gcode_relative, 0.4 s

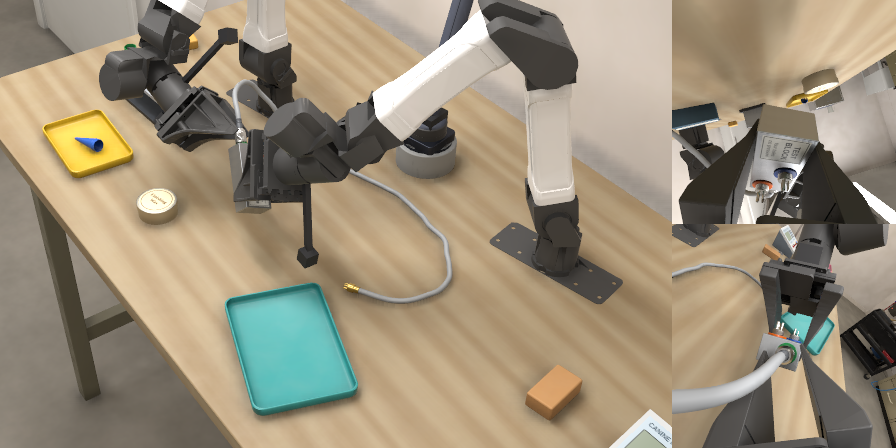R 290 -139 144, 14 94 -30, 73 11 68, 31. L 333 -66 77, 2 -86 -51, 87 -24 43, 45. Camera 1099 814 1013, -56 -52 -65, -68 73 1

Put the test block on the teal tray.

T1 G91 G1 X-4.2 Y1.9 Z3.6 A-0.8 B-2.0 C2.9 S31.2
T2 G91 G1 X0.2 Y-0.3 Z0.3 A0.0 B0.0 C0.0 S34.6
